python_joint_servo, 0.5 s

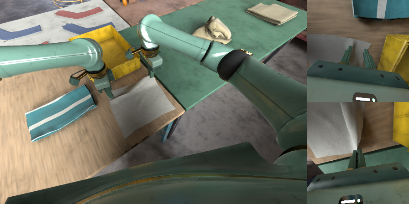R joints 77 17 -68 79 109 -124 -10, 548 -82 862, -2 0 -100, 94 34 -2, 3. L joints 98 29 -104 98 113 -89 16, 497 121 847, 0 0 -100, 98 18 0, 35. Torso joints 271. Base. Camera 159 -13 1288, 48 -10 -87, -20 -98 0
right.servo_j([1.340, 0.293, -1.189, 1.386, 1.900, -2.160, -0.181])
right.gripper.move(0.003)
left.servo_j([1.716, 0.510, -1.822, 1.702, 1.964, -1.561, 0.274])
left.gripper.move(0.035)
torso.move(0.271)
base.move(0.000, 0.000, 0.000)

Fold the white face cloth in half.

right.gripper.move(0.005)
left.servo_j([1.653, 0.487, -1.817, 1.623, 1.909, -1.528, 0.189])
